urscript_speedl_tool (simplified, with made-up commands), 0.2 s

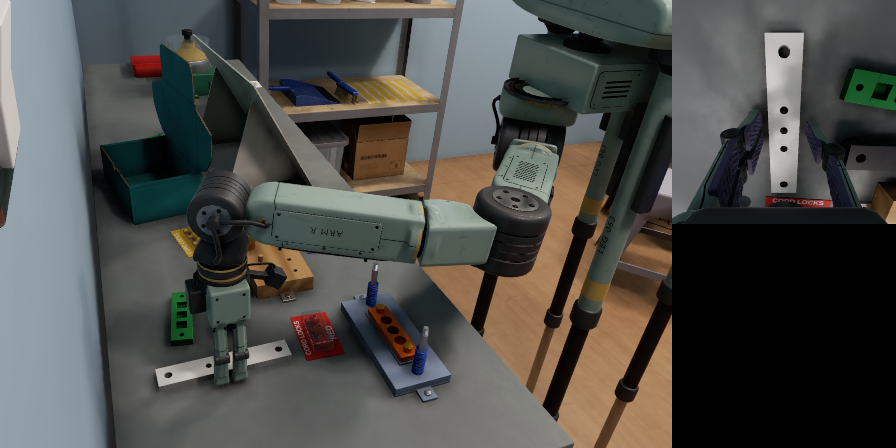R -117 590 601, 0 100 0, -39 0 92, 50. Base. Camera 611, 4 51 86, 100 -7 0

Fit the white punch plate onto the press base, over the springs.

speedl(in_tool([0.000, 0.000, 0.000, 0.00, 0.00, 0.00]), a=5)
rq_move(204)
set_base([0.000, 0.000, 0.00])
